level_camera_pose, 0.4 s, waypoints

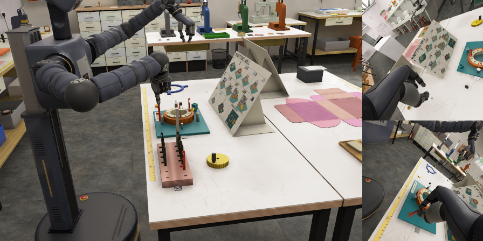R -106 455 1203, 0 100 8, -4 -8 100, 0, tips 15 40 124, 16 54 126, 6 45 65, -10 42 58, -22 41 53. L 18 311 1698, 0 100 0, -89 0 46, 5, tips 16 -32 124, 16 -61 125, 6 -44 74, -9 -40 65, -21 -39 59. Base. Camera 629, -1 41 91, 100 3 0
R474614551500600508496492600000t500500500i500500500m500500500r500500500l500500500 L504578675500600500411500546005t500500500i500500500m500500500r500500500l500500500 B500500500

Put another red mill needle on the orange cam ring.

R478612580500600509496491600000t502508497i501492497r500501499 Li500500499l501500500
